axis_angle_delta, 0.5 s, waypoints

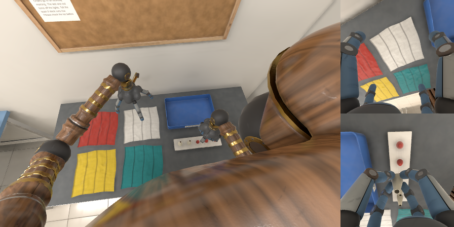R 235 -369 944, 0 -1 -100, -39 92 -1, 26, tips 0 -22 178, 22 0 179, 0 23 179, -24 0 179. L 586 -45 1066, 0 0 -100, 0 -100 0, 195, tips 0 110 179, 110 0 179, 0 -110 179, -110 0 179. Base. Head -28 64. Camera 89 -30 1860, 39 -20 -90, -46 -89 0

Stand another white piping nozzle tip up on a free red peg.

right position: 0.6 4.3 -2.9; rotation: 0.66 0.36 0.66 0.5; gripper: 1.1; thumb: 0.0 0.5 -0.3; index: -1.1 0.0 -0.5; middle: -0.1 -0.8 -0.4; ring: 1.1 0.0 -0.5
left position: 0.0 0.0 0.0; rotation: -0.68 -0.62 -0.39 0.1
